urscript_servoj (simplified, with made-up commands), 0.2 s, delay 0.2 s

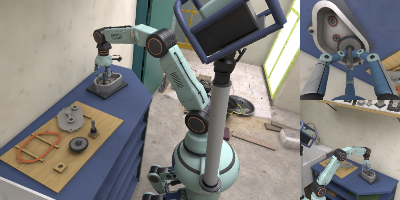R joints 22 26 72 2 70 -112, 525 -212 958, 2 -4 -100, -1 100 -4, 13, tips 0 -15 147, 12 7 146, -12 7 146. Torso joints 153. Base. Camera 86 788 1607, 12 -80 -59, -97 -23 11
servoj([0.3772, 0.4485, 1.2481, 0.0409, 1.2266, -1.9627])
rq_move(232)
set_thumb([0.000, -0.015, 0.147])
set_index([0.012, 0.007, 0.146])
set_middle([-0.012, 0.007, 0.146])
set_torso([0.153])
set_base([0.000, 0.000, 0.0000])

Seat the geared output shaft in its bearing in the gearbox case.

servoj([0.3784, 0.4484, 1.2383, 0.0422, 1.2392, -1.9637])
rq_move(202)
set_thumb([0.000, -0.023, 0.147])
set_index([0.019, 0.011, 0.147])
set_middle([-0.019, 0.011, 0.147])
